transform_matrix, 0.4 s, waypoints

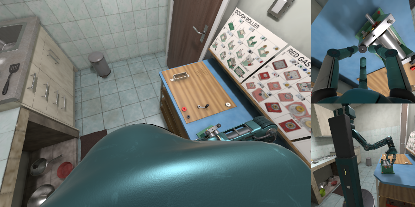R 9 -499 136, 0 0 -100, 92 38 0, 31, tips 0 -24 152, 21 12 153, -21 12 152. Base. Camera 91 -22 812, 45 -16 -88, -34 -94 0
matrix: -0.381 0.924 -0.001 0.009 0.924 0.381 -0.005 -0.499 -0.004 -0.003 -1.000 0.136; gripper: 0.031; thumb: 0.000 -0.024 0.152; index: 0.021 0.012 0.153; middle: -0.021 0.012 0.152
base: 0.000 0.000 0.000

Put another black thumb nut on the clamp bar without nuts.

matrix: -0.381 0.925 -0.001 0.022 0.925 0.381 -0.003 -0.509 -0.003 -0.002 -1.000 0.137; gripper: 0.015; thumb: 0.000 -0.015 0.152; index: 0.013 0.007 0.153; middle: -0.014 0.008 0.152
